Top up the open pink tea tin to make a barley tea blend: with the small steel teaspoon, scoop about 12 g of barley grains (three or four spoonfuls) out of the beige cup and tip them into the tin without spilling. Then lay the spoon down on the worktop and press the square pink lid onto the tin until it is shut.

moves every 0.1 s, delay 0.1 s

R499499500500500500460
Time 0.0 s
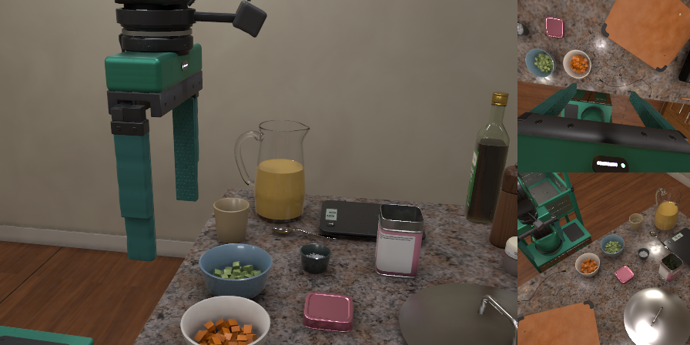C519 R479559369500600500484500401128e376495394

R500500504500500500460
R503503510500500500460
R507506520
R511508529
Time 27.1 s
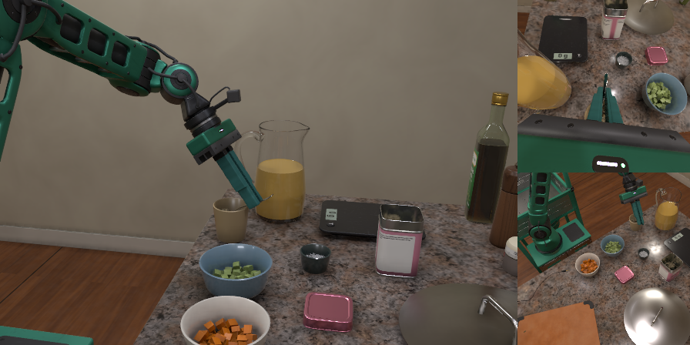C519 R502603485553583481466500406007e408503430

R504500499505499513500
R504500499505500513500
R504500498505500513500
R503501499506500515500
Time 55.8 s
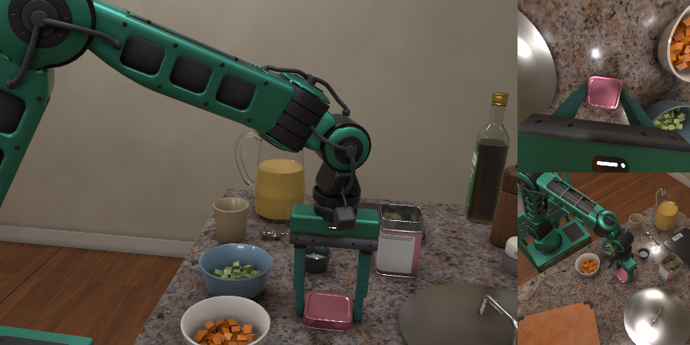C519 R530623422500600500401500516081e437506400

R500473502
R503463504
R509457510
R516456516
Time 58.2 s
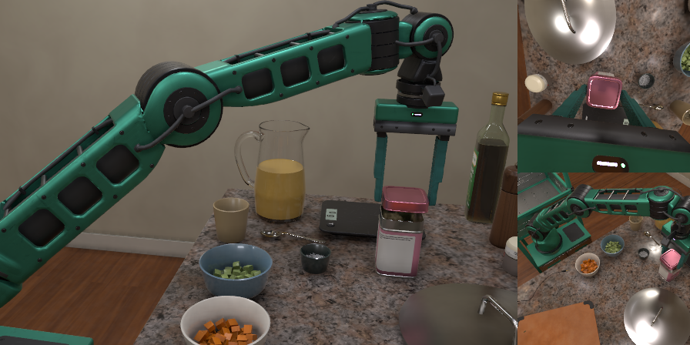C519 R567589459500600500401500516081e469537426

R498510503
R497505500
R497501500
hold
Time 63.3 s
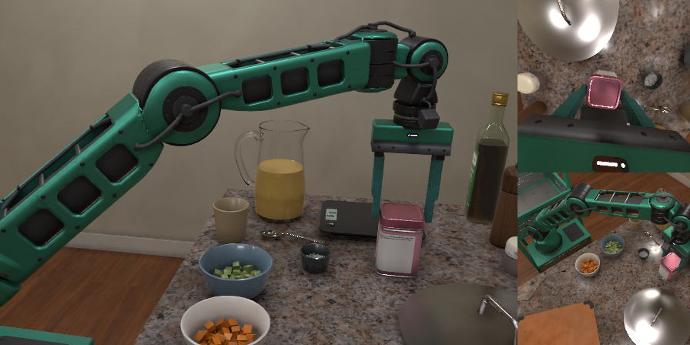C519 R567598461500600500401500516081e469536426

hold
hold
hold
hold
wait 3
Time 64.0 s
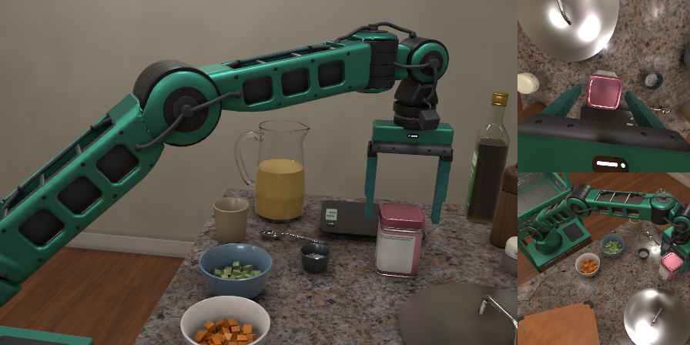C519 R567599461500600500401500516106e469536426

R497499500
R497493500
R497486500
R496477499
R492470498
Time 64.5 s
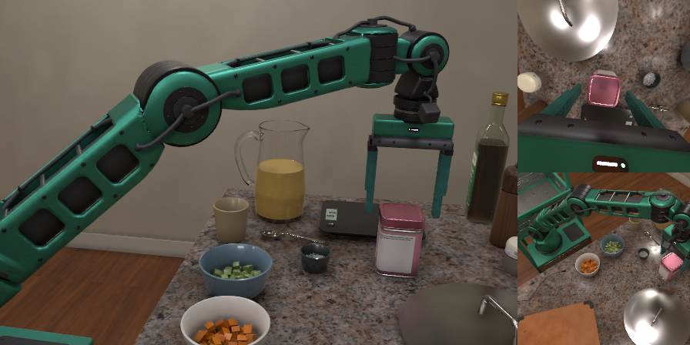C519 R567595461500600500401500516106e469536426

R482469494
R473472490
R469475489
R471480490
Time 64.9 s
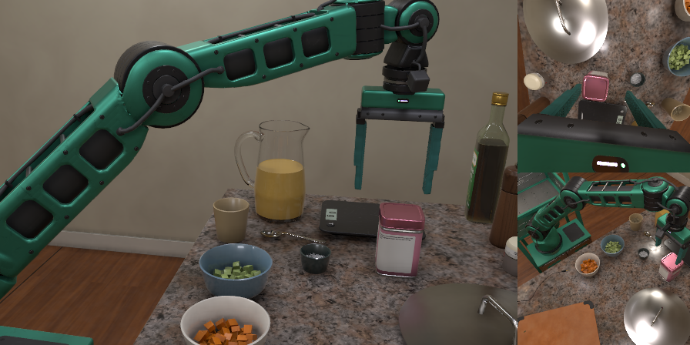C519 R559582458500600500401500516106e463530424

R477484492
R484489494
R490494497
hold
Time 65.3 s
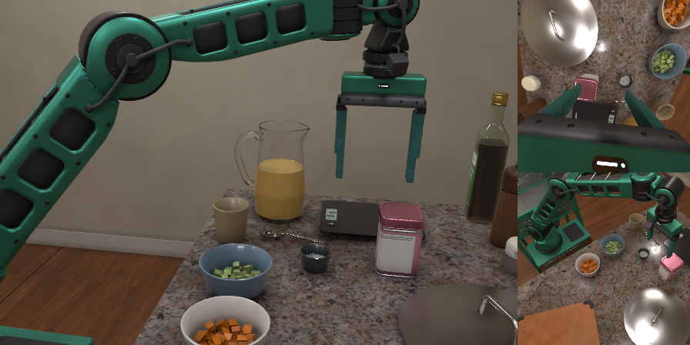C519 R551576454500600500401500516106e453520420

hold
hold
hold
hold
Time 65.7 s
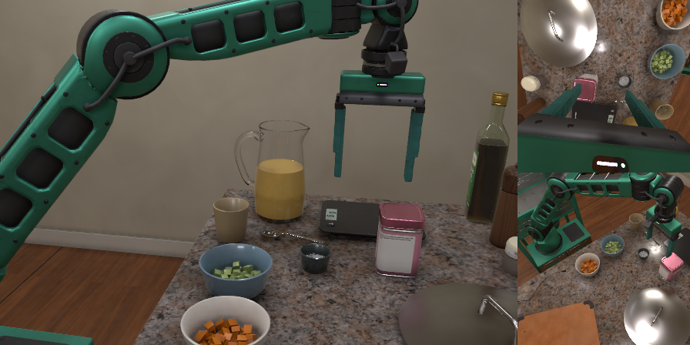C519 R551576454500600500401500516106e453519420

hold
hold
hold
hold
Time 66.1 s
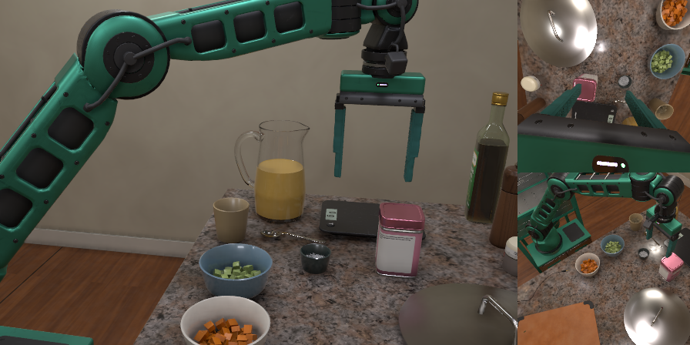C519 R551576454500600500401500516106e453519420

done
